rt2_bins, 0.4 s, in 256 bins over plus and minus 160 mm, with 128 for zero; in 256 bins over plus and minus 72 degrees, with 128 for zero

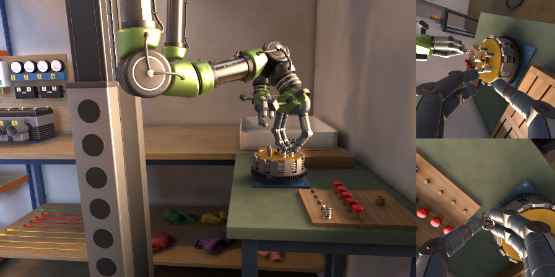R 409 -85 980, -1 0 -100, -74 67 1, 9, tips 0 -12 145, 12 13 147, -12 14 147. L 361 174 1016, 9 -87 -48, -20 46 -87, 20, tips 0 19 146, 12 -18 146, -12 -18 147. Base. Camera 296 -873 1167, -13 97 -20, 99 12 -3

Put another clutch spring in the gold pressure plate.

0 101 186 128 129 129 128 255 128 128 128 128 128 128 128 128 128 128 128 128 128 128 128 214 128 128 128 128 128 128 128 128 128 128 128 128
